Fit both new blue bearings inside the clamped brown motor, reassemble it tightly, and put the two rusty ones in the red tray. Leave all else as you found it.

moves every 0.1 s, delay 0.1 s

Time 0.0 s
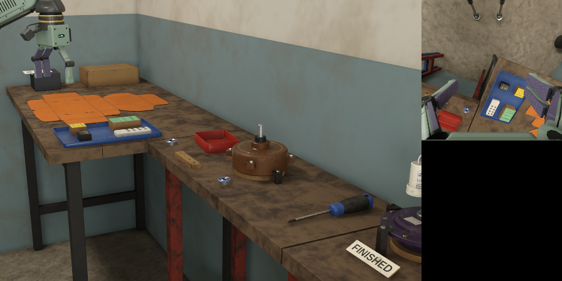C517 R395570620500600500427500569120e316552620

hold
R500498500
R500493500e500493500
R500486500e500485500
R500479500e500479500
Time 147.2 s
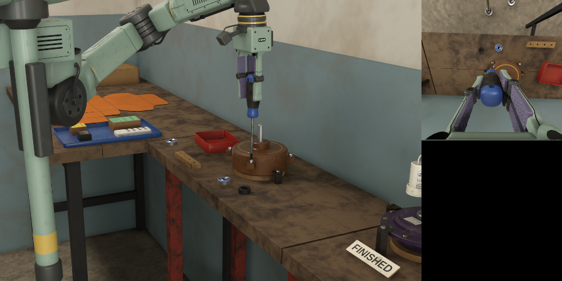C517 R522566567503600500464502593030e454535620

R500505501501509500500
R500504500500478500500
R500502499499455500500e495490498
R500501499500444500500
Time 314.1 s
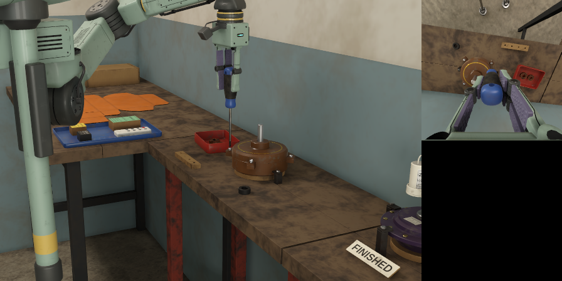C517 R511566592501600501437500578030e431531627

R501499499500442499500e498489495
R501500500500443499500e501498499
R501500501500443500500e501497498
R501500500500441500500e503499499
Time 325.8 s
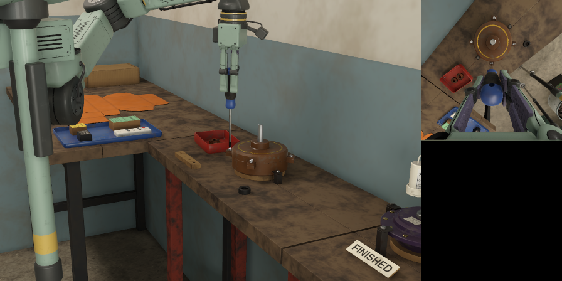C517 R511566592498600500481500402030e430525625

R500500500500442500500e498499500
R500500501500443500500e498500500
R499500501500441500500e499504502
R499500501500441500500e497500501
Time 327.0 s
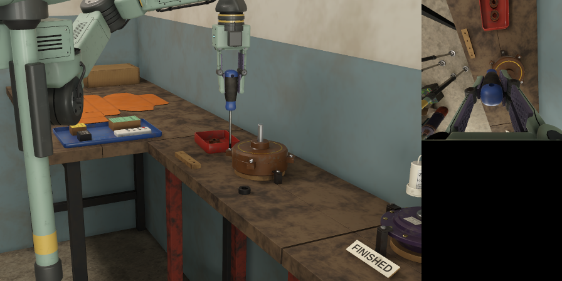C517 R511568593500600499599500513030e429527625

R501502500499559500500
R500502500499559500500e509516505
R500502499500559500500e504504501
R500502499500559500500e502499499
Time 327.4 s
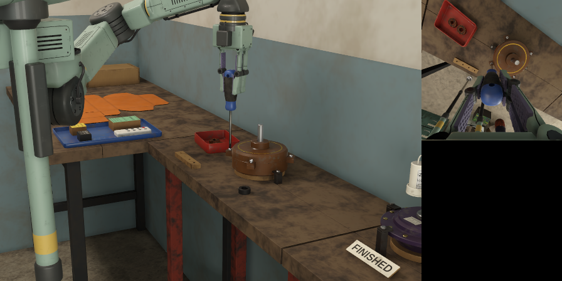C517 R511568593499600499576500435030e433534628

R501502500500558500500e502500499
R501502500500559501500e501498499
R500502499500558500500e502502500
R499502499500558500500e500500500
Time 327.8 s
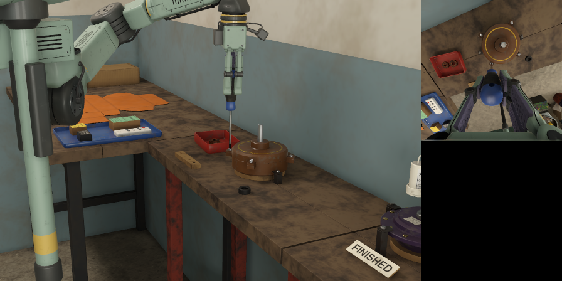C517 R511568592498600500499500400030e434534628

R500502500500559500500e501502501
R500502500500558500500e499499500
R500502500500559500500e499500500
R499502500500559500500e497499500
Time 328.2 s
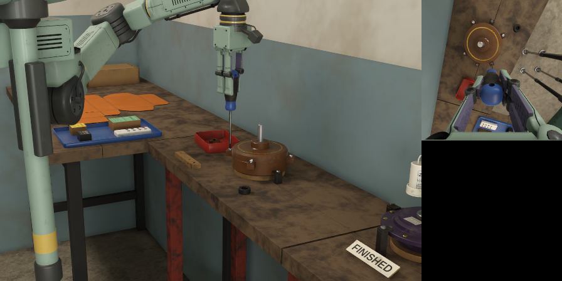C517 R511568592499600501424500435030e434534628

R499502500500560500500e499502501
R499502500500558500500e498502501
R499502500500559500500e497500501
R499502500500559500500e498501501
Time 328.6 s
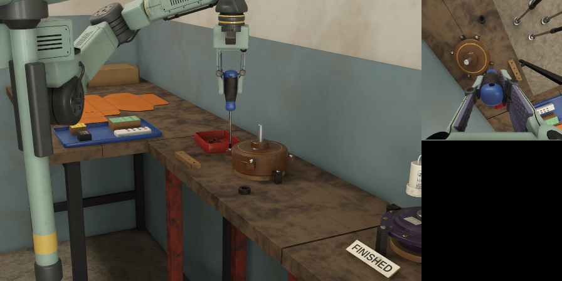C517 R511568592500600502401500517030e433534628

R500502501500559500500e496500501
R500502501500559500500e499505502
R500502501500554500500e497501501
R500502500500535500500e496495499
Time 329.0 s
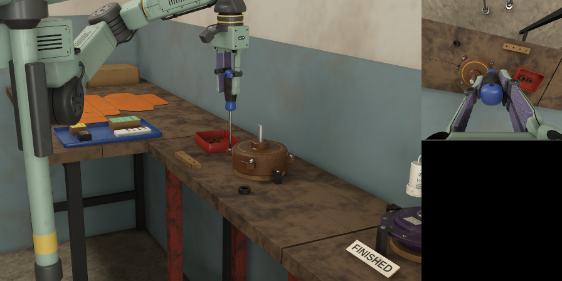C517 R511568592501600501449500586030e432535628

hold
hold
hold
R500498500
R500495500500497499500
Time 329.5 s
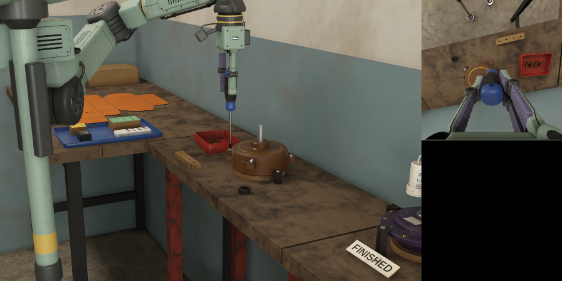C517 R511568592502600501477500597030e431533628

R500495500500478499500
R500498500500458500500
R501500500500448500500
R501500499500446500500e498488495
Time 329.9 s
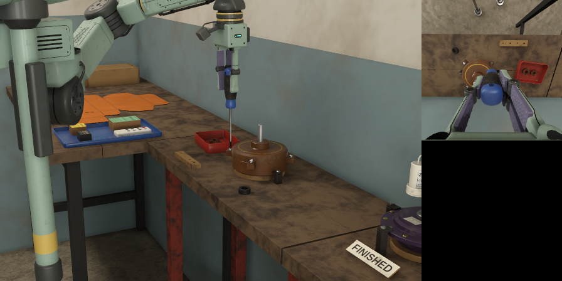C517 R511566592502600501448500586030e430529627

R500499499499446500500e501495497
R501499500499447500500e502500499
R501500501500446500500e501497498
R501500500500447500500e502498499
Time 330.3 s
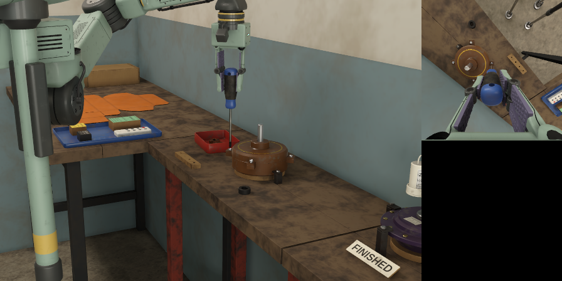C517 R511566592500600502402500522030e429526625

R500500500500447500500e503501500
R500500500500447500500e502499499
R501500500500446500500e501499499
R501499500500447500500e500498499
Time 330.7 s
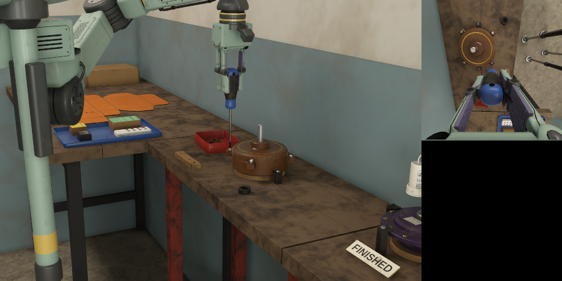C517 R511566592499600501416500446030e430525624

R500500501500446500500e501502501
R500500501500446500500e500500500
R500500501500447500500e500502501
R500500501500451500500
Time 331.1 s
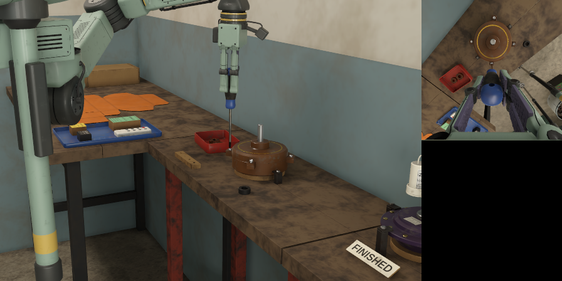C517 R511566592498600500481500402030e430525624

R500503500500469500500
R500505500501492500500
R500504499500521500500
R500502500500543500500
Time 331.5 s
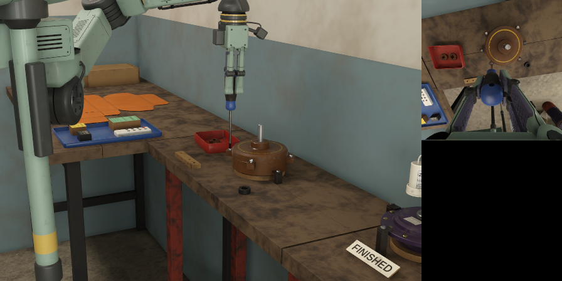C517 R511568592498600500526500403030e429524624

R500502500500553500500
R500502500500554500500e508517506
R500502499500555500500
R500502500500554500500e506516505
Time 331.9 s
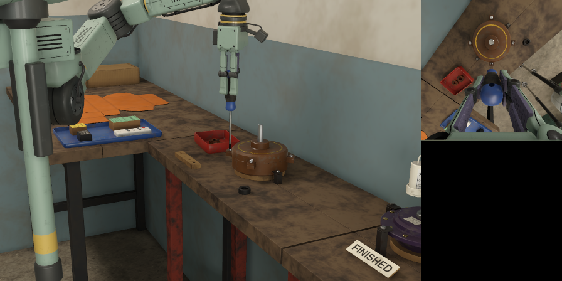C517 R511568592498600501456500410030e433531627

R499502500500556500500e501507502
R499502500500555500500e497498500
R499502500500555500500e498499500
R500502500500555500500e498501501
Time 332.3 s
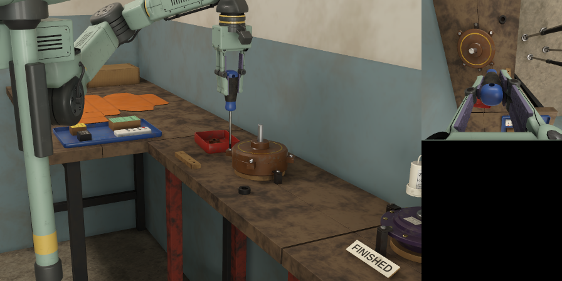C517 R511568592500600502405500469030e433534628

R500502500500555500500e499503501
R499502500500556500500e497501501
R499502501500555500500e498503502
R500502501500552500500e499504502
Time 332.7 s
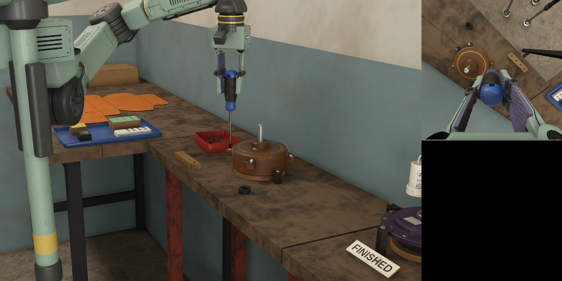C517 R511568592501600502412500548030e433534628

R500502500500535500500
R500502500
hold
hold
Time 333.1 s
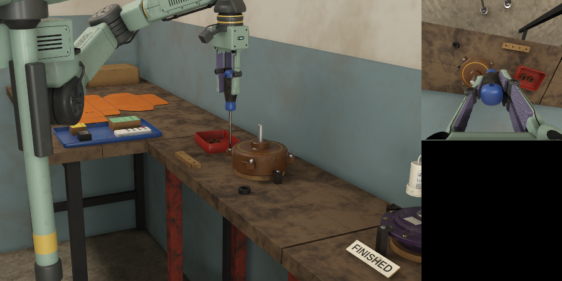C517 R511568592501600501444500583030e432535629

R500489500
R500477500500499500500
R500471499501480499500
R500479497501458499500e494469488
